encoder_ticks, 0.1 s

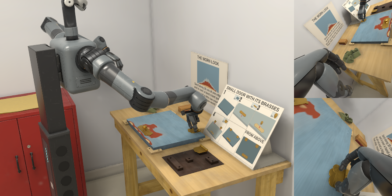R joints 21 57 -32 87 91 -54 -67, 562 -311 45, 15 -3 -99, 30 95 1, 15, tips 17 24 123, 25 66 123, 6 44 75, -13 40 67. L joints 56 118 -89 109 -28 43 102, 425 393 246, -5 -5 -100, -69 73 0, 41, tips 17 -18 123, 26 -75 125, 6 -75 125, -15 -75 121. Torso joints 773. Camera -451 -1630 803, 46 83 -33, 86 -50 -5
2288,2702,1686,3041,3087,1429,1282,15,17,24,123,25,66,123,6,44,75,-13,40,67,2682,3387,1039,3283,1729,2532,3206,41,17,-18,123,26,-75,125,6,-75,125,-15,-75,121,773

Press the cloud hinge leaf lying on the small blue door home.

2281,2720,1698,3064,3096,1419,1293,36,17,10,124,27,88,125,6,44,75,-13,40,67,2683,3386,1042,3282,1726,2534,3212,40,17,-18,123,26,-75,125,6,-75,125,-15,-75,121,772
